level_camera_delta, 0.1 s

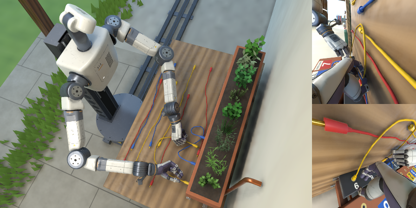R -19 1351 200, 86 14 -50, 29 66 70, 26, tips 15 26 124, 24 67 125, 7 68 125, -10 40 66, -22 39 59. L 26 1416 414, 66 67 -34, 46 0 89, 0, tips 18 -37 106, 21 -52 108, 6 -44 67, -10 -40 60, -21 -40 54. Base. Camera 1422, -9 90 42, 99 10 0

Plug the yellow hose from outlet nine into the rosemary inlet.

R500500500500500500501t500501500i500501500m500501500r500500500l500500500 L491485505500500500500t500493497i499507496m500500497r500499497l500500499 B500500500
